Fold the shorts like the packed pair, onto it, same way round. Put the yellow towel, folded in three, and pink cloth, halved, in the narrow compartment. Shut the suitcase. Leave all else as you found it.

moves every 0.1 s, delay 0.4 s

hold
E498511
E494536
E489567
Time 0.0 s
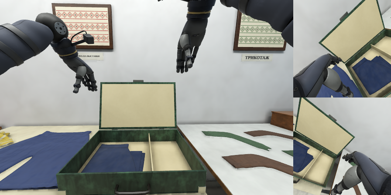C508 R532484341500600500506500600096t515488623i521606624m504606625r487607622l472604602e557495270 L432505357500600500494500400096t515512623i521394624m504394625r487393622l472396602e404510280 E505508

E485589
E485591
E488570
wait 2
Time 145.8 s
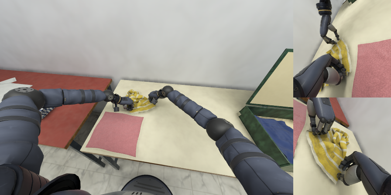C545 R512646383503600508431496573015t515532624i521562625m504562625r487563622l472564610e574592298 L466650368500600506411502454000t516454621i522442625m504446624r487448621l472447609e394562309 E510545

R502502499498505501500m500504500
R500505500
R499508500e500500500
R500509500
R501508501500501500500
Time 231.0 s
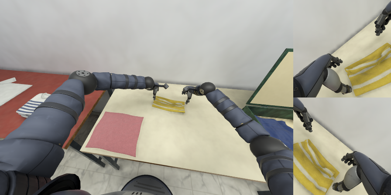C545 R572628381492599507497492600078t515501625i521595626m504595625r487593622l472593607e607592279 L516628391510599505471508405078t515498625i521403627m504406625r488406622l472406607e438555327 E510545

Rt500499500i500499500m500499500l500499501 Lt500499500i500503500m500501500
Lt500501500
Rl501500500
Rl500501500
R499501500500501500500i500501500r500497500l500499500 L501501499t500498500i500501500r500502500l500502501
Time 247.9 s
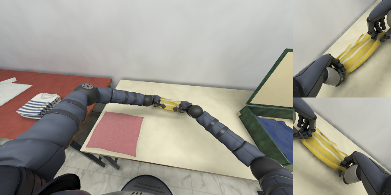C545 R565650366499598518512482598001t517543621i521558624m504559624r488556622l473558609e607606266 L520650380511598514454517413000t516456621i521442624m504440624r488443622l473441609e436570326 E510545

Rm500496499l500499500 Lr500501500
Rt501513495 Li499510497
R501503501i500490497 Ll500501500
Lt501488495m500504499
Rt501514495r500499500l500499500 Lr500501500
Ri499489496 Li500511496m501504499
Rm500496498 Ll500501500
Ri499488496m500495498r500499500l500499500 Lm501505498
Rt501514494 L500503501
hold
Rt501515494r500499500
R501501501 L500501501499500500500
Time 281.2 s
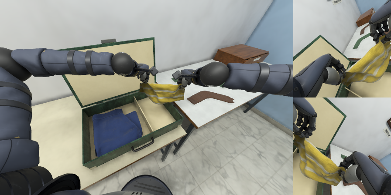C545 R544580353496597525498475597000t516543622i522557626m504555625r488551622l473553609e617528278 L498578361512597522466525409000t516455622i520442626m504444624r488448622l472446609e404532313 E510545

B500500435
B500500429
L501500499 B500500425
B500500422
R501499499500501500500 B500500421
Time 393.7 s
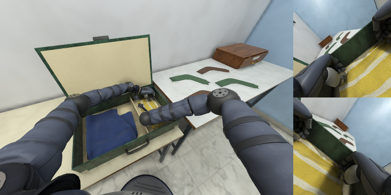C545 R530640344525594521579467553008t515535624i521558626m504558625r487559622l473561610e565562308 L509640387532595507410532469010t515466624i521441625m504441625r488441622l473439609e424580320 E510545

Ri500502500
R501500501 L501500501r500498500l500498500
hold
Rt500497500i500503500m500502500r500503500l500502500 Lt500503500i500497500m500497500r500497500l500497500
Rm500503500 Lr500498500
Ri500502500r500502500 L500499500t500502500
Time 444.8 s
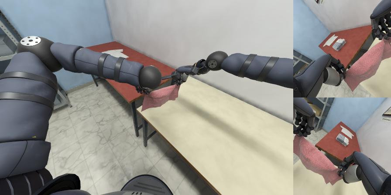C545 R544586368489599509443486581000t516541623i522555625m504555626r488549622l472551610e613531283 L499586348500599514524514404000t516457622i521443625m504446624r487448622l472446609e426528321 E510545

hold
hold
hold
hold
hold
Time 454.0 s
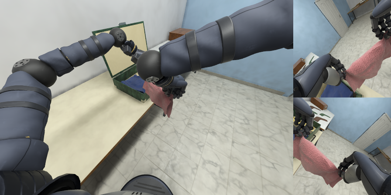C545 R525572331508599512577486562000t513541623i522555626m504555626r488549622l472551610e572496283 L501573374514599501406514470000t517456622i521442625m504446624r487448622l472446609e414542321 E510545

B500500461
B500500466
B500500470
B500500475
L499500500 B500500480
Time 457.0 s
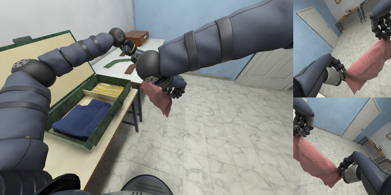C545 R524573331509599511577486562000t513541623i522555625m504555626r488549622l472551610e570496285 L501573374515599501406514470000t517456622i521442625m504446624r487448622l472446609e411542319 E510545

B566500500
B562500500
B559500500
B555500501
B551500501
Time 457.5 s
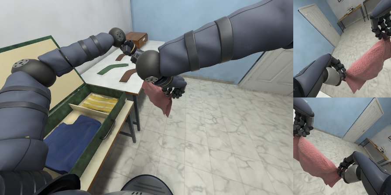C545 R524573331509599511577486562000t513541623i522555625m504555626r488549622l472551610e570496285 L501573374515599501406514470000t517456622i521442625m504446624r487448622l472446609e411542319 E510545

B547500500
B542500500
B536500500
B530500500
B524500500
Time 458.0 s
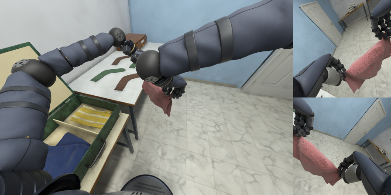C545 R524573331509599511577486562000t513541623i522555625m504555626r488549622l472551610e570496287 L501573374515599501406514470000t517456622i521442625m504446624r487448622l472446609e411542321 E510545

B518500500
B512500500
B506500500
B501500504
B500500512
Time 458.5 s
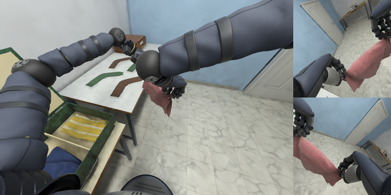C545 R524573331509599511577486562000t513541623i522555625m504555626r488549622l472551610e570496284 L501573374515599500406514470000t517456622i521442625m504446624r487448622l472446609e411542318 E510545

B500500523
B500500534
R498500501 L498501501 B500500544
L497500500 B500500552
B500500560
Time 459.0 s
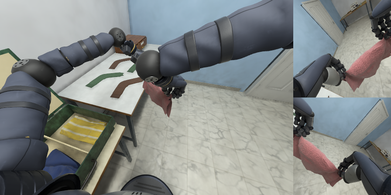C545 R524573331508599512577486562000t513541623i522555625m504555626r488549622l472551610e570496285 L501573375514599501406514470000t517456622i521442625m504446624r487448622l472446609e411542319 E510545

B500500566
R499500500 B500500572
R499500500 B500500575
L499500500 B500500578
B500500578
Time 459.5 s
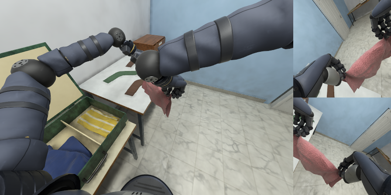C545 R524572331508599511577486562000t513541623i522555625m504555626r488549622l472551610e568496287 L500573374514599501406514470000t517456622i521442625m504446624r487448622l472446609e408542316 E510545

B500500578
R500500499500499500500 B500500576
B500500572
B500500566
Lr500501500 B500500560
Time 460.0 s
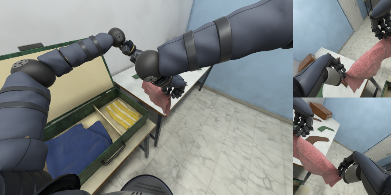C545 R524573331509599511577486562000t514541623i522555626m504555626r488549622l472551610e570496285 L500573375515599501406514470000t517456622i521442625m504446624r487448622l472446609e411542319 E510545

B500500553
L502499499 B500500544
R502499500 B500500534
B500500523
L502500500 B500500513
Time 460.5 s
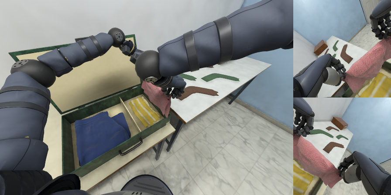C545 R524573331509599511577486563000t514541623i522555626m504555626r488549622l472551610e570496285 L500573375515599501406514470000t517456622i521443625m504446624r487448622l472446609e411542319 E510545

R502500499500501500500 L503500500
L502500500
hold
hold
hold
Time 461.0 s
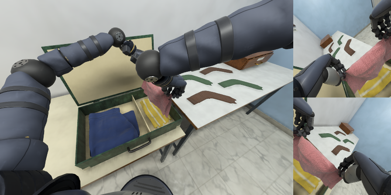C545 R524572331509599511577486563000t514541623i522555626m504555626r488549622l472551610e570496285 L501572374515599501406514470000t517456622i521443625m504446624r487449622l472446609e411542319 E510545

hold
hold
hold
hold
hold
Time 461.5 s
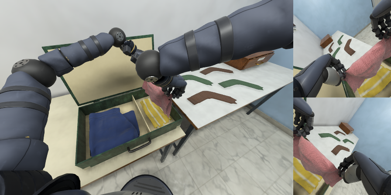C545 R524572331509599511577486562000t514541623i522555626m504555626r488549622l472551610e570496285 L501573375515599501406514470000t517456622i521443625m504446624r487449622l472446609e411542319 E510545

hold
hold
hold
hold
hold
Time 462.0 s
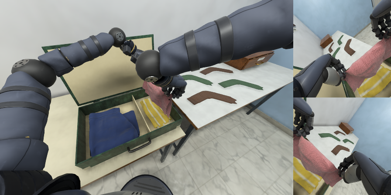C545 R524572331509599511577486562000t514541623i522555626m504555626r488549622l472551610e570496285 L501573375515599501406514470000t517456622i521443625m504446624r487449622l472446609e411542319 E510545

hold
hold
hold
hold
hold
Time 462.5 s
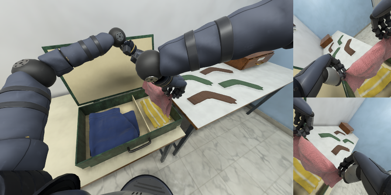C545 R524572331509599511577486562000t514541623i522555626m504555626r488549622l472551610e570496285 L501573375515599501406514470000t517456622i521443625m504446624r487449622l472446609e411542319 E510545

hold
R497503500 L497503501500501501500
R493507501499501501500 L494507501
R490510502499502502500 L492509502500501501500
R488510503 L490510503500501502500
R487511503499501501500 L488512504499501502500
R486513502499501501500 L488513503499501501500
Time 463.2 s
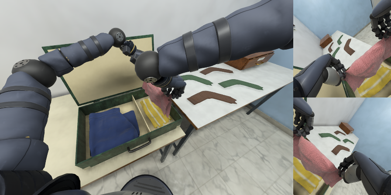C545 R523573331509599511577486562000t514541623i522555626m504555626r488549622l472551610e569496285 L500573375514599501405513471000t517456622i521443625m504446624r487449622l472446609e411542319 E510545

R486514502499501501500 L488513503500501501500
R487514502499501501500e490514512 L488514503500502502500
R488514502499502502500e495520515 L489514503
R489514502e498523516 L491514502500501502500
R492513501500501501500e500523515 L493514501500501502500
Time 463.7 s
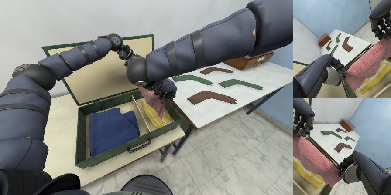C545 R516580332506599509579489560000t514541623i522555626m504555626r488549622l472551610e563500290 L494580376511599499404511472000t517456622i521443625m504446624r487449622l472446609e409545318 E510545

R494513499500501501500e502522513 L495513500499501502500
R496514499499501502500e502520511 L496513499
R497514499e502518509 L497514499
R498514499e503520509 L498514499500500501500
R498515499e503523510 L498515498
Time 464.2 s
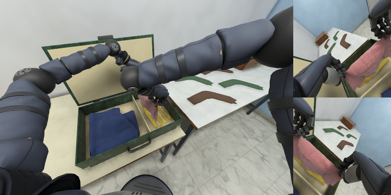C545 R511588333505600507581492558000t514541623i522555626m504555626r488549622l472551610e560510297 L489588377508600499404507475000t517456622i521443625m504446624r487449622l472446609e407549317 E510545

R498514499499500501500e504525510 L499514499500500501500
R499514499e505523508 L499514499
R499514499500500501500e503522507 L499514499500500501500
R499513499e502517505 L499514499
R499512499499500501500e501512503 L499513499500500501500
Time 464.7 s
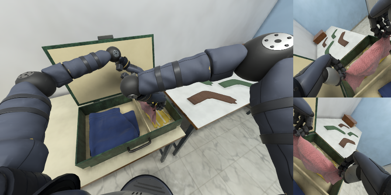C545 R509595332503600506581494558000t514541623i522555626m504555626r488549622l472551610e561522303 L487596377506600498403506475000t517456622i521443625m504446624r487449622l472446609e406552317 E510545

R500511499e501509502 L500512500
R500509500e501508502 L503510501
R500508500e501509502 L506509502
R501507500e501509502 L509508503
R501506501 L511507505
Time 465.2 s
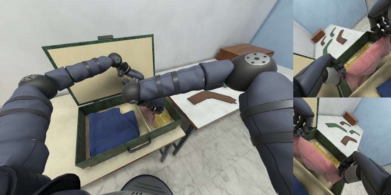C545 R508602332501600505582496558000t514541623i522555626m504555626r488549622l472551610e563532306 L487602376505600498403504475000t517456622i521443625m504446624r487449622l472446609e406555317 E510545

R501506501 L510507504
R501506500 L507507502
R501505500 L502507501
R500505500 L498507499
R500506500501500499500 L495507498
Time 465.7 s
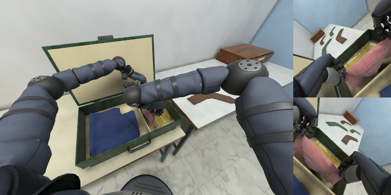C545 R508607332501600505582497558000t514541623i522555626m504555626r488549622l472551610e563537307 L491608378504600498403504475000t517456622i521443625m504446624r487449622l472446609e409557319 E510545

R501506499e499511502 L494506498500500499500
R501505499 L495505498
R501505500 L496504498500500499500
L497503498
L499501499
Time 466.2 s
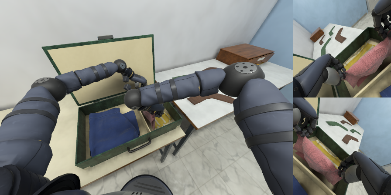C545 R509610332501600505582496558000t514541623i522555626m504555626r488549622l472551610e563539308 L491612378504600498403504475000t517456622i521443625m504446624r487449622l472446609e410559319 E510545

hold
hold
hold
hold
hold
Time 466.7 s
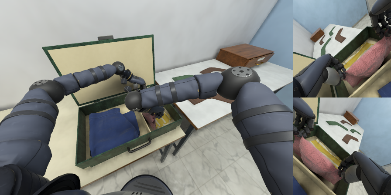C545 R509612332502600506582495558000t514541623i522555626m504555626r488549622l472551610e563542308 L489614378506600498403505475000t517456622i521443625m504446624r487449622l472446609e408561318 E510545

R500503500 L500503500
R501506500e500510501 L500506501
R501509501500500499500e502511501 L501507501
R502509502 L502507501
R502508501501500499500 L502507501501500499500
R504507501502500499500 L503506502501500498500e502502501
R506507502502500498500 L505506503501500498500
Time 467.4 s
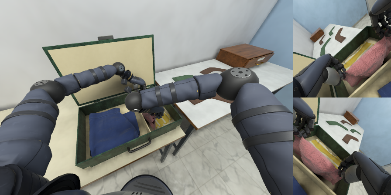C545 R509613332502600506582495558000t514541623i522555626m504555626r488549622l472551610e563543309 L489615378506600498403505475000t517456622i521443625m504446624r487449622l472446609e409561318 E510545

R509507504501500498500 L508506503500500498500
R510507504501500498500 L509506504500500498500
R511506504501500498500 L510505504501500498500
R510506504501500498500 L510505504501500497500
R510507504501500498500 L509506504
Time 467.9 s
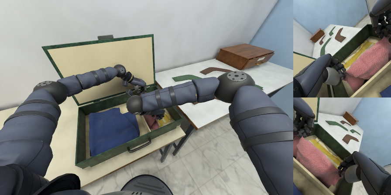C545 R511617333504600508581492557000t514541623i522555626m504555626r488549622l472551610e564546309 L491618379508600499403507475000t517456622i521443625m504446624r487449622l472446609e410563319 E510545

R510508504502500498500 L509507504501499497500
R510508505502501498500 L509507504501499497500
R510508505502501497500 L508508503501499497500
R509508505502501497500 L509508503501499496500
R509508504502501497500 L509508504501499496500
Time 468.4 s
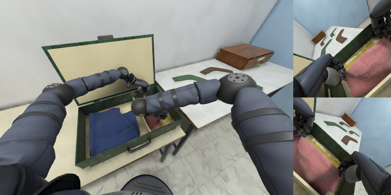C545 R517621336508599509581488557000t514541623i522555626m504555626r488549622l472551610e566547309 L496622381512599499404512475000t517456622i521443625m504446624r487449622l472446609e414566320 E510545

R510509504502501497500 L509508504501499497500
R510509505502501497500 L509508503501499497500
R510509504502501497500 L509508503501499497500
R509509504502500497500 L509508503501499497500
R509509505502500498500 L509507503501500497500
